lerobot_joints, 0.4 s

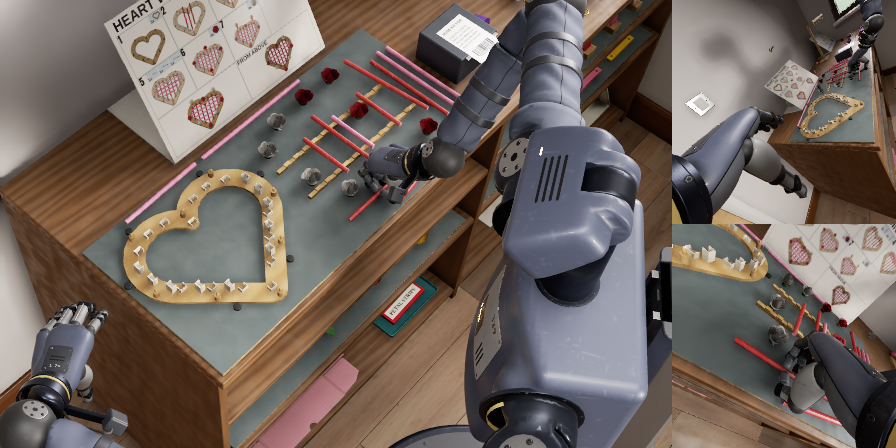R joints 34 96 -95 127 -5 -50 121, 289 -456 4, 0 0 -100, 84 -54 0, 0, tips 18 37 105, 19 56 107, 6 43 72, -10 40 65, -22 40 58. L joints 71 18 -46 45 108 -82 -70, 661 70 247, -3 -40 -91, -5 91 -40, 96, tips 15 12 123, 21 -106 124, 4 -106 125, -13 -107 122, -28 -104 102. Torso joints 709. Camera 296 711 1621, 3 -56 -83, -99 -14 5
{"right_j1.pos": 33.6, "right_j2.pos": 96.1, "right_j3.pos": -95.1, "right_j4.pos": 127.3, "right_j5.pos": -5.1, "right_j6.pos": -50.4, "right_j7.pos": 121.2, "right_grip.pos": 0, "right_thumb_x.pos": 17.5, "right_thumb_y.pos": 37.1, "right_thumb_z.pos": 104.7, "right_index_x.pos": 18.8, "right_index_y.pos": 55.8, "right_index_z.pos": 106.7, "right_middle_x.pos": 6.1, "right_middle_y.pos": 43.4, "right_middle_z.pos": 72.3, "right_ring_x.pos": -9.9, "right_ring_y.pos": 40.2, "right_ring_z.pos": 64.9, "right_little_x.pos": -21.7, "right_little_y.pos": 39.5, "right_little_z.pos": 58.4, "left_j1.pos": 70.8, "left_j2.pos": 17.9, "left_j3.pos": -45.9, "left_j4.pos": 44.7, "left_j5.pos": 107.7, "left_j6.pos": -81.6, "left_j7.pos": -69.8, "left_grip.pos": 100, "left_thumb_x.pos": 15.1, "left_thumb_y.pos": 12.0, "left_thumb_z.pos": 123.1, "left_index_x.pos": 21.1, "left_index_y.pos": -105.7, "left_index_z.pos": 124.2, "left_middle_x.pos": 4.0, "left_middle_y.pos": -106.2, "left_middle_z.pos": 125.3, "left_ring_x.pos": -12.5, "left_ring_y.pos": -106.9, "left_ring_z.pos": 121.5, "left_little_x.pos": -28.1, "left_little_y.pos": -104.4, "left_little_z.pos": 102.2, "t1.pos": 708.6}

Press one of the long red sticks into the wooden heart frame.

{"right_j1.pos": 35.1, "right_j2.pos": 100.1, "right_j3.pos": -90.2, "right_j4.pos": 131.7, "right_j5.pos": 1.9, "right_j6.pos": -48.8, "right_j7.pos": 112.4, "right_grip.pos": 0, "right_thumb_x.pos": 20.6, "right_thumb_y.pos": 57.8, "right_thumb_z.pos": 93.1, "right_index_x.pos": 23.2, "right_index_y.pos": 35.7, "right_index_z.pos": 93.6, "right_middle_x.pos": 6.1, "right_middle_y.pos": 43.4, "right_middle_z.pos": 67.7, "right_ring_x.pos": -9.9, "right_ring_y.pos": 40.2, "right_ring_z.pos": 60.6, "right_little_x.pos": -20.1, "right_little_y.pos": 39.5, "right_little_z.pos": 54.7, "left_j1.pos": 70.8, "left_j2.pos": 17.8, "left_j3.pos": -46.0, "left_j4.pos": 44.5, "left_j5.pos": 107.7, "left_j6.pos": -81.6, "left_j7.pos": -69.9, "left_grip.pos": 100, "left_thumb_x.pos": 15.1, "left_thumb_y.pos": 12.0, "left_thumb_z.pos": 123.1, "left_index_x.pos": 21.1, "left_index_y.pos": -105.7, "left_index_z.pos": 124.2, "left_middle_x.pos": 4.0, "left_middle_y.pos": -106.2, "left_middle_z.pos": 125.3, "left_ring_x.pos": -12.5, "left_ring_y.pos": -106.9, "left_ring_z.pos": 121.5, "left_little_x.pos": -28.1, "left_little_y.pos": -104.4, "left_little_z.pos": 102.2, "t1.pos": 708.7}
